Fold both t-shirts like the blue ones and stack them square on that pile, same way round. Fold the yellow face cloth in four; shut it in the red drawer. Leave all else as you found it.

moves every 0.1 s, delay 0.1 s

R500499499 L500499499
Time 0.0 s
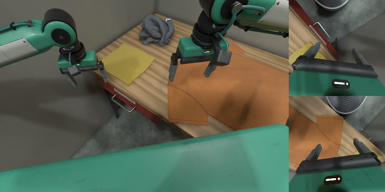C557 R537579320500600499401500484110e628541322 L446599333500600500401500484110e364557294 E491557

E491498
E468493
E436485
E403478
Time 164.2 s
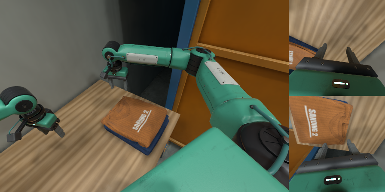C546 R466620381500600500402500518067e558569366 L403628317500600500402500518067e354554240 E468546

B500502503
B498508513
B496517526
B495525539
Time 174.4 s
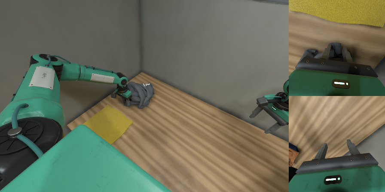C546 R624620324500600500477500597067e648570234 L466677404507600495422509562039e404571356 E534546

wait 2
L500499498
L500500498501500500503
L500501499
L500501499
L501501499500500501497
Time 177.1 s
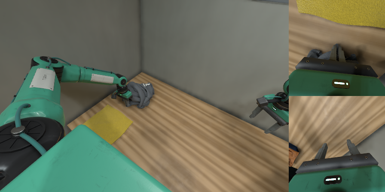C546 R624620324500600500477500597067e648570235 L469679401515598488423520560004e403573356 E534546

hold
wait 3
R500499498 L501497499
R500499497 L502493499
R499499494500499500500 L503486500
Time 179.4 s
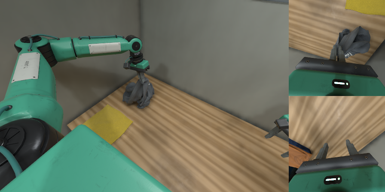C546 R624619299500600500485500599061e654569212 L499616396521598493423521560004e404555357 E534546

R502499480500505500496 L533465485500500497500
R503499480500505501500 L532466483500500496500
R503498481500505501500 L531467481501499496500
R502498481500505500500 L529468480501499496500e518486506
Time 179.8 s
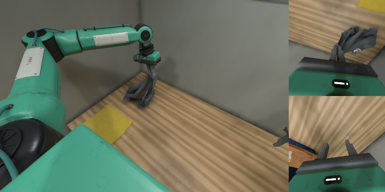C546 R626619291500600500492500600057e654569204 L513601390526596494424524560004e411551360 E534546

R502498481500505500497 L527469480501500496500
R502499482500505500500 L526469479501500496500
R502499482500505500500 L526470478501499495500
R502498483500505500500 L526470478501498495500
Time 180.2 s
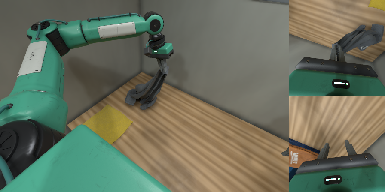C546 R627619283500600500501500600054e654568194 L527586380532595496425528560004e419544363 E534546

R502498483500505500497 L526471477502498495500
R503499483500505500500 L527471477502499495500e518485503
R502499483500505500500 L526472477501499495500e518484502
R502499483500505500500 L527472476502499494500
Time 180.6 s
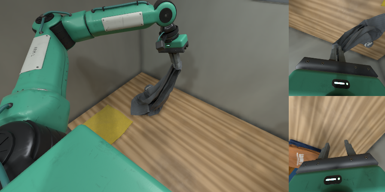C546 R628618276500600501508499600051e654567188 L538576371538593499425531559004e425540364 E534546

R502499483500506500497 L527473476502499494500
R502498483500506500500 L527472476502498495500
R502498483499505500500 L528473475501498495500
R502498484499505500500 L528474474501499494500e525484499
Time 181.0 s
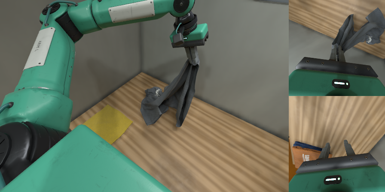C546 R629618268500600500517500599048e652566179 L552562360545589503426536557004e436532365 E534546

R502499484500505500500 L528476474502499494500e525483498
R502499484500505500500 L527476473502499495500e527483497
R502498484500505500497 L527476472502499495500e528484496
R502498486500505500500 L525478475502498495500e526486496
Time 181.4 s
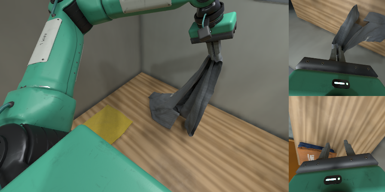C546 R630618262500600500524500597047e651565173 L563553350551586506428539557004e445526364 E534546

R501498488500505500500 L522482478501499495500e523488496
R500499490500503500500 L517485483501499496500
R500499492500502500500 L512489486501499497500
R499499495500502500500 L507492490
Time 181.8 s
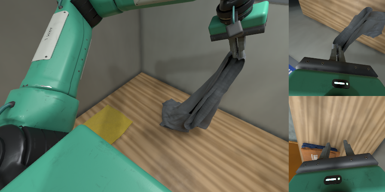C546 R631618257500600500530500595045e649563166 L574546340556583509429542556004e456519362 E534546

R499499497 L504495494500500498500
L501497497
hold
hold
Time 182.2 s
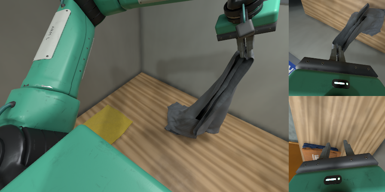C546 R631618257499600500531500595045e649563165 L575545339557582509429543556004e457518361 E534546

hold
hold
R498499500 L497499500
L496499501
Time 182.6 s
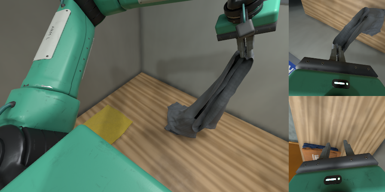C546 R631618257499600500531500595045e649563166 L575545339557582509429543556004e457518361 E534546

hold
hold
hold
hold
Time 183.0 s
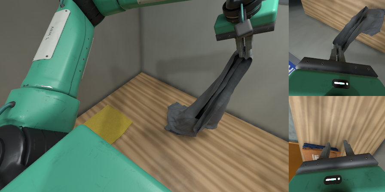C546 R631618257500600500531500595045e649563166 L575545339557582509429543556004e457519361 E534546

hold
hold
R498497500 L498497499
R498493500e501494503 L498493499e501494499
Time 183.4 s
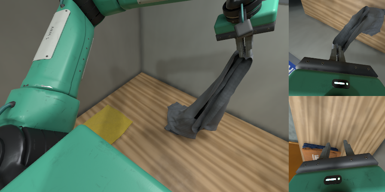C546 R631618257499600500531500595045e649563166 L575545339557582509429543556004e457519361 E534546

R499487500e501488503 L498488500e501488499
R499482500e501484502 L498483500e501484500
R498479499e501481502 L498479499e502482500
R498475499e501481502 L498474499e502480500
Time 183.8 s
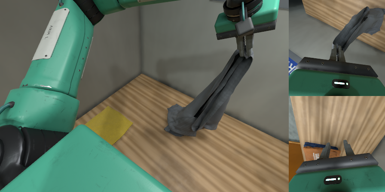C546 R631617257499600500531500595045e649564166 L575544339557582509429543556004e456519361 E534546

R499475500e501480503 L498475499e502480500
R499479500e501480503 L498479500e502481500
R498480500e501481503 L498480500e502482501
R498479500e501480502 L498478500e502481501
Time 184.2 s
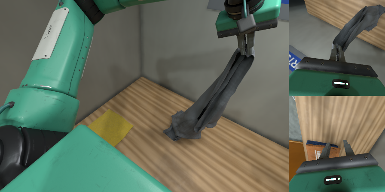C546 R631616257500600500531500595045e649562166 L575543339557582509429543556004e457517361 E534546

R498478499e501479502 L498478500e501480500
R498479499e501481502 L498479499e501481500
R498479499e501482502 L498479499e502482500
R499480500e501482503 L498480499e502482501
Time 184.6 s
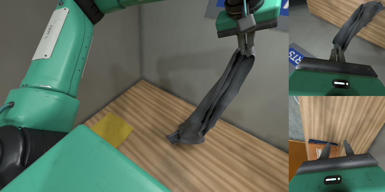C546 R631616257500600500531500595045e649562166 L575543339557582509429543556004e457517361 E534546

R499479500e501481503 L498479500e501481501
R498478500e501479502 L498478500e501480500
R498479499e501480502 L497479500e501481500
R498480499e501482502 L497480499e502482501
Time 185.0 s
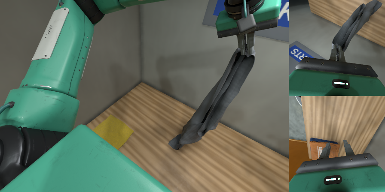C546 R631616257499600500531500595045e649562166 L575543339557582509429543556004e457517361 E534546

R499478500e501480503 L498478499e502480501
R499478500e501479503 L498477499e502479500
R498478500e501479502 L498478500e502480500
R498479499e501480502 L498479500e502481500
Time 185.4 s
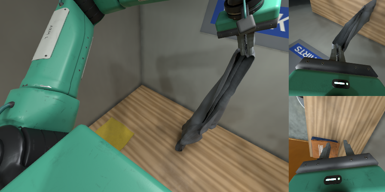C546 R631616257500600500531500595045e649564166 L575543339557582509429543556004e457519361 E534546

R498479499e501481502 L498479500e502481500
R498479499e501481502 L497479499e502481500
R498483499e501482503 L497483499e501483501
R498489500e501485503 L498488500e501487502
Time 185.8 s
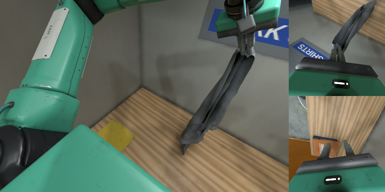C546 R631616257500600500531500595045e649563165 L575543339557582509429543556004e456518361 E534546

R498494500 L498493500
R499497500
hold
L498498499
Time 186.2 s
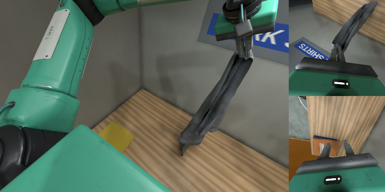C546 R631618257499600500531500595045e649563165 L575545339557582509429543556004e456518361 E534546

hold
hold
hold
hold
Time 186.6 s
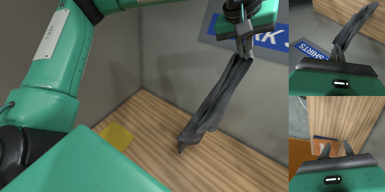C546 R631618257499600500531500595045e649563165 L575545339557582509429543556004e456518361 E534546

E492499
E468495
E437489
E410484
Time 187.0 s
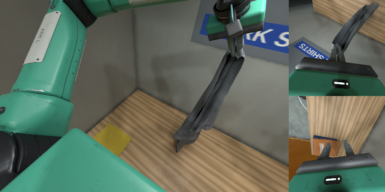C545 R628618271499600500520500598045e655563182 L562545346555582515423543548004e442519355 E528545

E399482
E410483
E439489
hold
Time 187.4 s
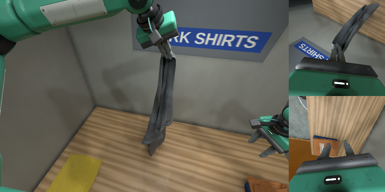C541 R605619313500600500484500599045e662564240 L517547360546582534411543517004e402520325 E507541

hold
hold
hold
hold
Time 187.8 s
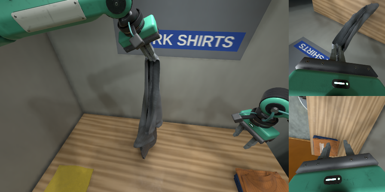C540 R599619320500600500477500597045e661565251 L508547360544582537410543511004e395520318 E503540

hold
hold
hold
hold
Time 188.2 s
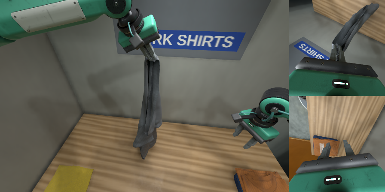C540 R599619320500600500477500597045e661565251 L508547360544582537410543511004e395520318 E503540

hold
hold
hold
hold
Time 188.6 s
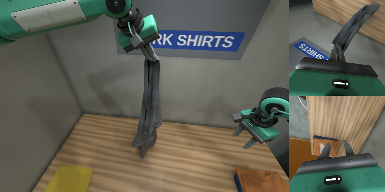C540 R599619320500600500477500597045e661565251 L508547360544582537410543511004e395520318 E503540

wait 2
R498499499
R496499499
R494500499501498499500
R490502499502496499500
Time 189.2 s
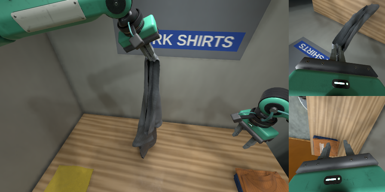C540 R598620320500600500476500597045e661565252 L508547360544582537410543511004e395520318 E503540

R485503499503494499500
R480504500504492498500
R475506501505491497500
R470507501505488497500
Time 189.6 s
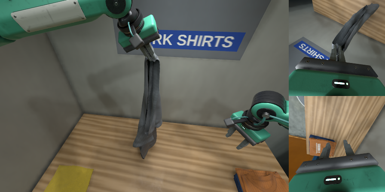C540 R591622321502600505467496594045e660566255 L508547361544582537410543511004e395520318 E503540

R466508501506486497500
R463508502507486497500
R461508502507485497500e486509534
R461508502507485497500
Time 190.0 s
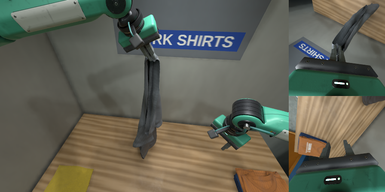C540 R577626322505599515447489584045e656571267 L508547360544582537410543511004e395520318 E503540

R460507502507485497500
R461507502507485497500
R460507502507485496500
R461506503508486495500
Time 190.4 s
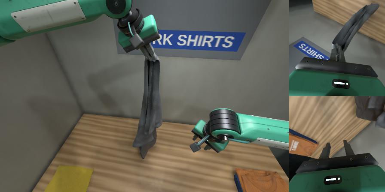C540 R560630323505596527429484568045e648576283 L508547360544582537410543511004e395520317 E503540

R460505503509487494500
R459505503510489492500
R459505503511489492500
R459505503511489492500e452506538
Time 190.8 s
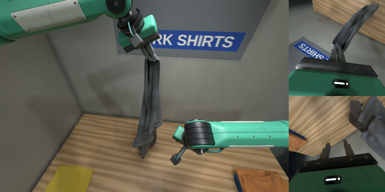C540 R542632325508591541415485551045e632582300 L508547360544582537410543511004e395520317 E503540

R459504503510489492500e450495538
R458503503510489492500e446485538
R459503502510489492500e443476535
R460503502510490492500e440472531
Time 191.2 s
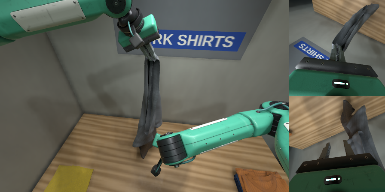C540 R522635327511581558406490532045e603578321 L508547360544582537410543511004e396520317 E503540

R462503503510490492500e439468526
R467503502508491493500e447472518
R472501502507492495500e454476511
R478501501506494496500e460478507
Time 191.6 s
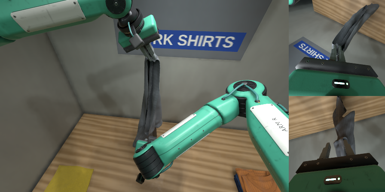C540 R509637329511572569402497519045e584568328 L508547360544582537410543511004e396520317 E503540

R483500500504495497500e467478504
R489500500502497498500e478481502
R494500499501498499500e488487501
hold
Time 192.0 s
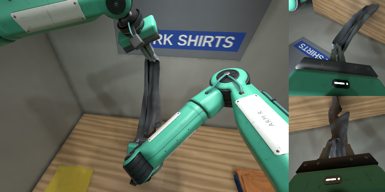C540 R502637330509567574401500512045e567558331 L508547360544582537410543511004e396520317 E503540

R500499499
hold
hold
hold
